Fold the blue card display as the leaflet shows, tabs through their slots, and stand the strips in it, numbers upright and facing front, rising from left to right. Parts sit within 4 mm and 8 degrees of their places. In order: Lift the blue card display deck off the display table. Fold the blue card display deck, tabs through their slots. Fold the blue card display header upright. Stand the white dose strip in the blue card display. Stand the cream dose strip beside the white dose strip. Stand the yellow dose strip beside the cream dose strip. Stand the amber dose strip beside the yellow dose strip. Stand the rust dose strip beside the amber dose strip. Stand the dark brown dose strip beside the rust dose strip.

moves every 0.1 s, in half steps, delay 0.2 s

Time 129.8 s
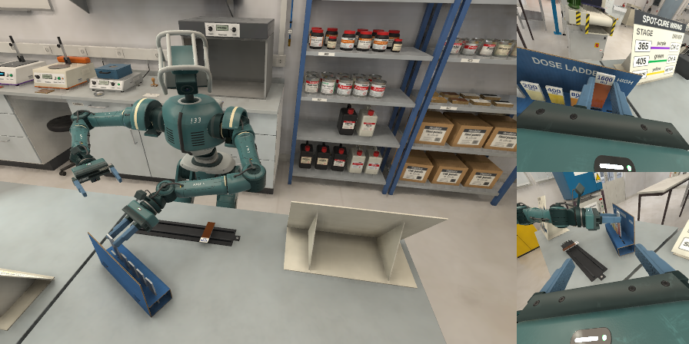C535 R363651433570522432430500428110e293632538 L395657377442528423420500560029e500638436

L500504500
hold
hold
L500508500
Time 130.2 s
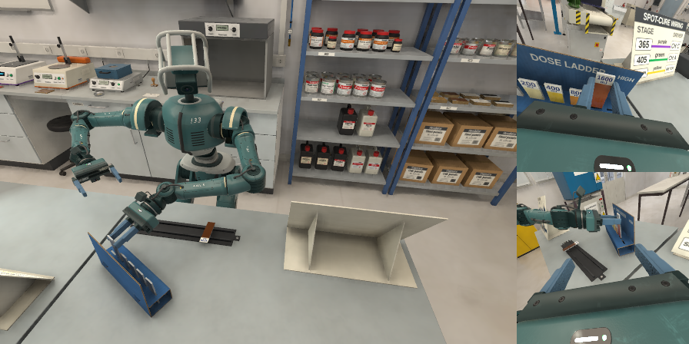C535 R363651433570522432430500428110e293632538 L395659377442528423420500560029e499639436

L500516500
L500514500
hold
hold
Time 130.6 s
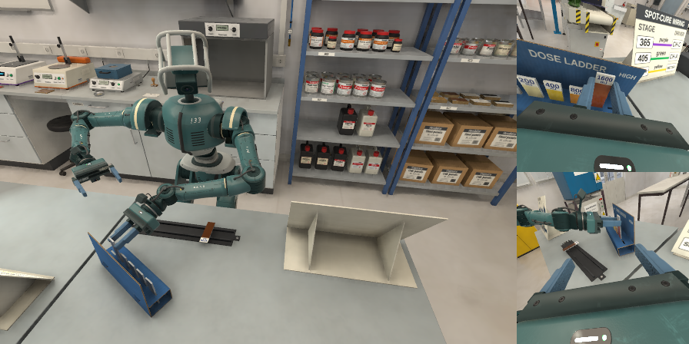C535 R363651433570522432430500428110e293632538 L395661377442528423420500560029e499640436

hold
L500520500
L500540500
L500546500
L500536500
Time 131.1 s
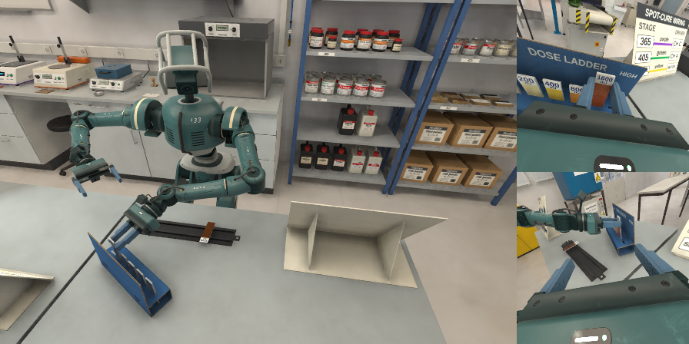C535 R363651433570522432430500428110e293632538 L395663377442528423420500560029e499642436

L499522502
L500512500500500500510
L500504500500500500505
hold
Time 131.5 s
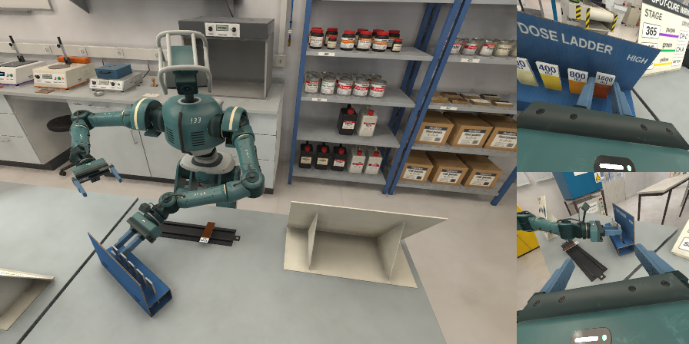C535 R363651433570522432430500428110e293632538 L395671377442528423420500560029e499647438

hold
hold
hold
hold
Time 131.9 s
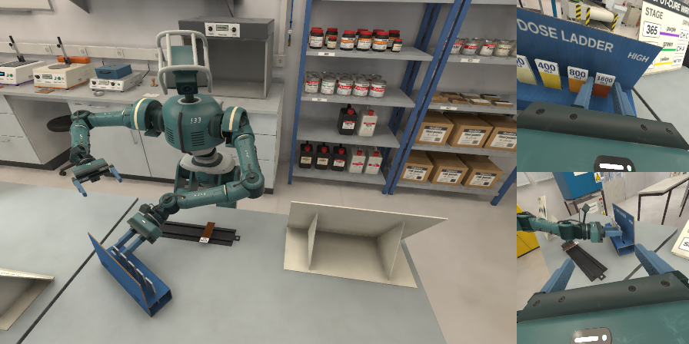C535 R363651433570522432430500428110e293632538 L395671377442528423420500560034e499647438

L512496516501500498500
L524488531504500497508
L538478544512496495500
L545474547521494491500
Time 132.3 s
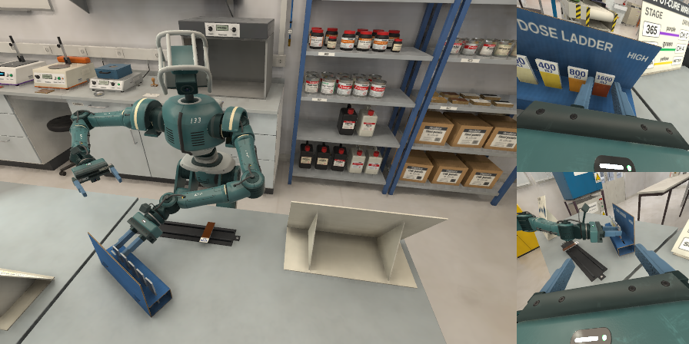C535 R363651433570522432430500428110e293632538 L395671378442528423420500560034e500647438

L548482538527492488500
L548498524533492486500
L548508517536490485500
L546508516534490484500
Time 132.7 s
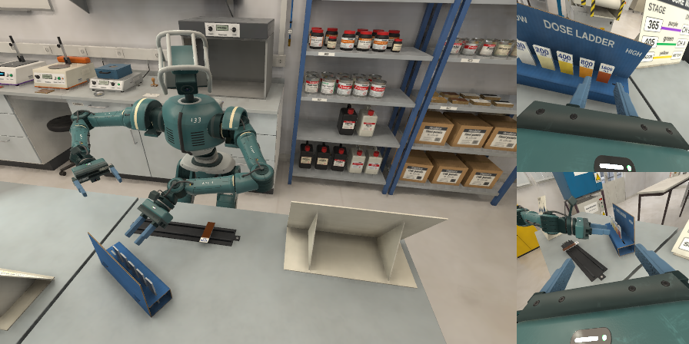C535 R363651433570522432430500428110e293632538 L403667387446539425418497557042e508639438

L543508517533492486500
L546508516535490487500
L547506514535490487500
L546506516534490484500
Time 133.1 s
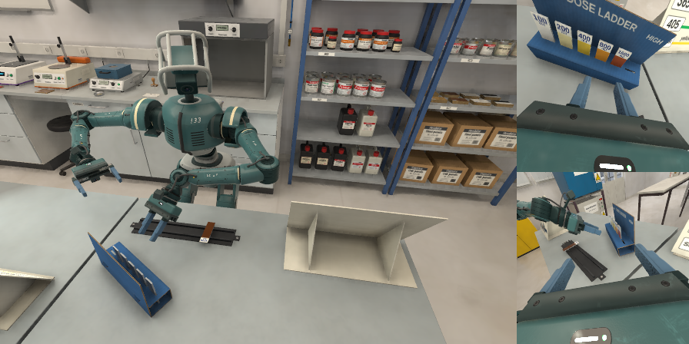C535 R363651433570522432430500428110e293632538 L414668391458564436414492550042e512630439

L545506518534490484500
L545504518533490486500
L547504519533492486500
L547504519535492487500
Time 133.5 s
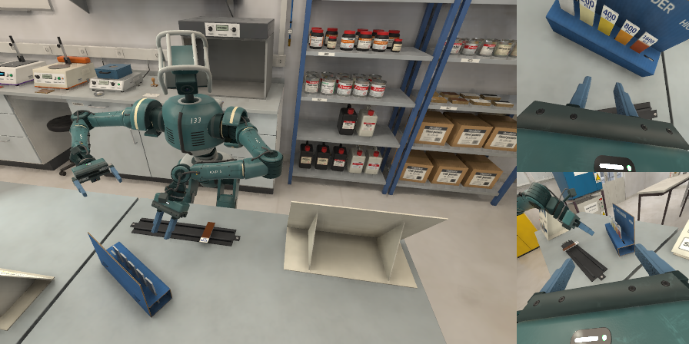C535 R363651433570522432430500428110e293632538 L424669395469582452409490540042e514625440

L547504519535490487500
L547504519534490484500
L544502520534490484500
L544502520533492486500
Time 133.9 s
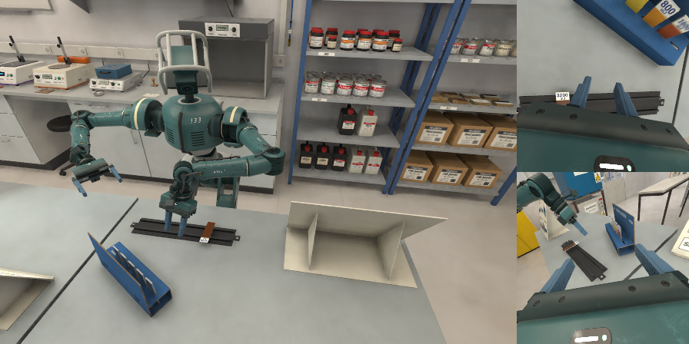C535 R363651433570522432430500428110e293632538 L434670399480594472406489532042e516623440

L547502519533492486500
L547500519533490486500
L544498520533490486500
L544500520533490486500
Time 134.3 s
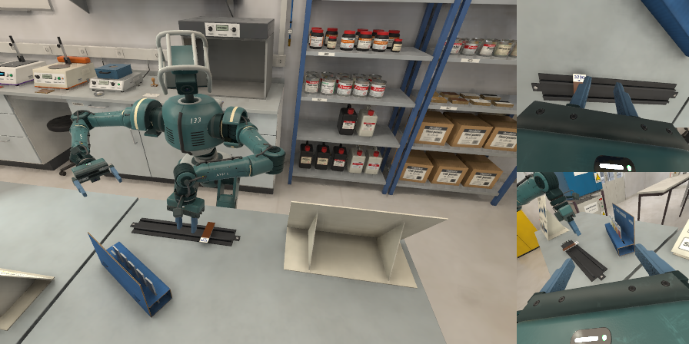C535 R363651433570522432430500428110e293632538 L444671404492600496403493523042e515622440

L542512519530492487500e495502497
L536524518527494488500e495506497
L521536512517496494500e495512497
L507542504
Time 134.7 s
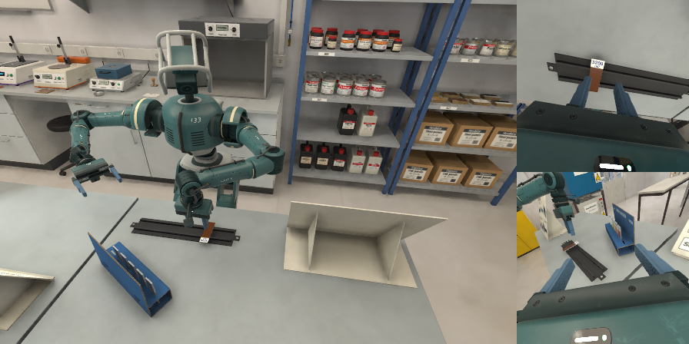C535 R363651433570522432430500428110e293632538 L454671408500598519401497515042e515622440

L502530501
L500512500
hold
hold
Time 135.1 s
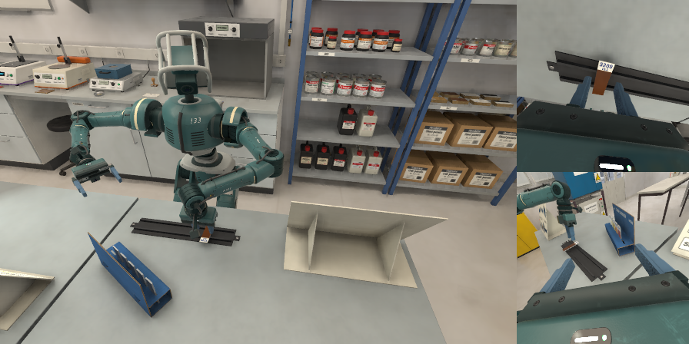C535 R363651433570522432430500428110e293632538 L456679409503596527401499513042e515625440

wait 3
L500510500
L500520500
L500524500
L498522499
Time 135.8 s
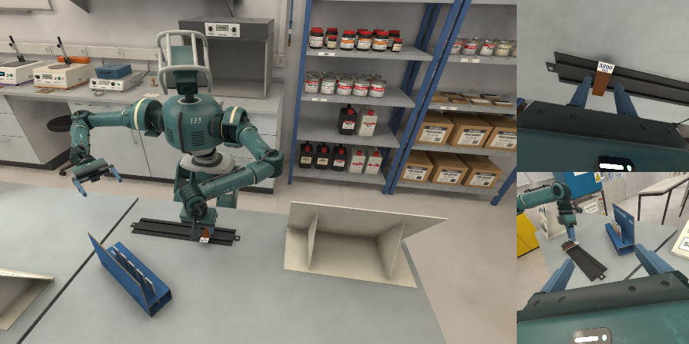C535 R363651433570522432430500428110e293632538 L456680409503596527401499513042e515626440

L500524500
L500526500
L500520500
L500512500
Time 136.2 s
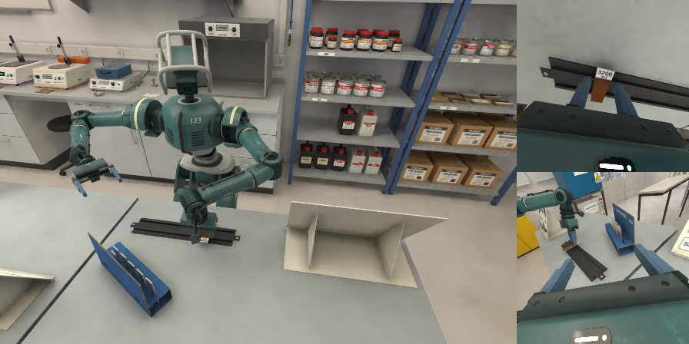C535 R363651433570522432430500428110e293632538 L456685409503596527401499513042e514628440

hold
hold
L500500500500502500479
hold
